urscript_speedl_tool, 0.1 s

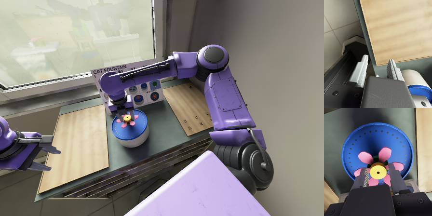R -175 446 313, 0 100 0, -96 0 -28, 46. L -401 415 106, 0 100 0, 2 0 100, 44. Base. Head -32 50. Camera 612, 0 77 64, 100 0 0

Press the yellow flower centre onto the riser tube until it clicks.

speedl(in_tool([0.000, 0.002, -0.019, 0.00, 0.00, 0.00]), a=5) # right
rq_move(131) # right
speedl(in_tool([0.000, 0.000, 0.000, 0.00, 0.00, 0.00]), a=5) # left
rq_move(135) # left
set_base([0.000, 0.000, 0.00])
set_head([0.00, 0.00])
